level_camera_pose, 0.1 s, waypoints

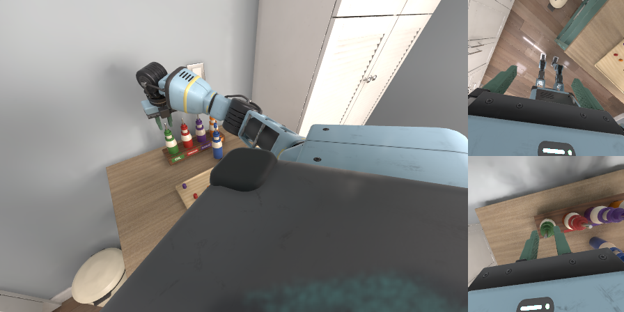R -286 357 590, -16 96 23, 81 -1 59, 30. L -317 145 -53, 0 100 0, 50 0 87, 110. Base. Head -60 42. Camera 1420, 0 67 74, 100 0 0
R428589398484596523581499559030 L421536237500600500550500587110 B500500500 E500500

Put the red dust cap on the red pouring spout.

R429584396484596522581500559030 E501500
